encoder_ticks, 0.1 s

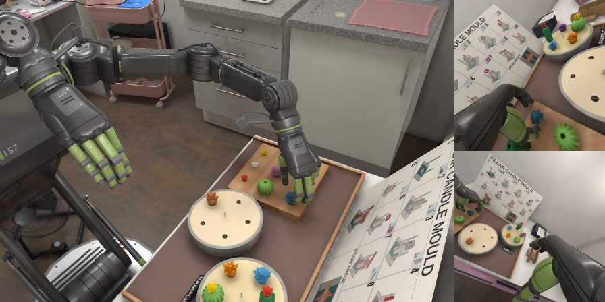R joints 122 20 -82 103 -93 98 -97, 426 -7 312, 0 0 -100, 100 0 0, 96, tips 15 -12 123, 21 106 124, 4 106 125, -13 107 122, -28 104 102. L joints 76 49 -68 70 86 -60 -13, 626 313 70, 0 -1 -100, -87 49 -1, 48, tips 15 -16 124, 24 -78 125, 7 -79 125, -10 -40 66, -21 -39 59. Torso joints 372. Camera 903 -239 738, -49 57 -66, 79 61 -6
3437,2275,1120,3223,989,3158,942,96,15,-12,123,21,106,124,4,106,125,-13,107,122,-28,104,102,2914,2610,1270,2840,3025,1360,1902,48,15,-16,124,24,-78,125,7,-79,125,-10,-40,66,-21,-39,59,372

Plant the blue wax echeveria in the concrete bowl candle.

3436,2275,1120,3222,989,3158,941,96,15,-12,123,21,106,124,4,106,125,-13,107,122,-28,104,102,2908,2609,1270,2839,3022,1366,1902,48,15,-16,124,24,-78,125,7,-79,125,-10,-40,66,-21,-39,59,372
